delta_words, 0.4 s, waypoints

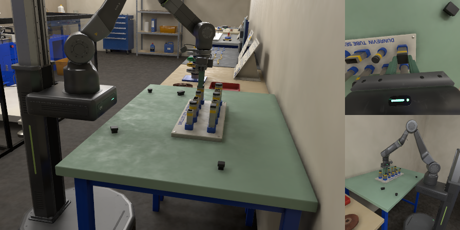R 138 324 1347, 0 100 0, 20 0 98, 29. Base. Camera 431, 1 33 94, 100 -3 0

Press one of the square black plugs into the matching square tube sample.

R down 7 close 28 B500500500
